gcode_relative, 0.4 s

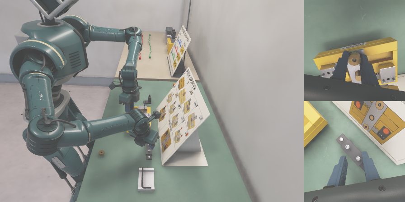R 454 -253 51, 21 37 -90, 86 -51 -1, 30. L 362 -67 85, 1 1 -100, 44 90 1, 23. Base. Camera 435 -957 705, 3 85 -53, 100 -1 5

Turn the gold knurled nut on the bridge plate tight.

T2 G91 G1 X-0.8 Y-0.4 Z-0.1 A0.3 B0.8 C-43.3 S0.0
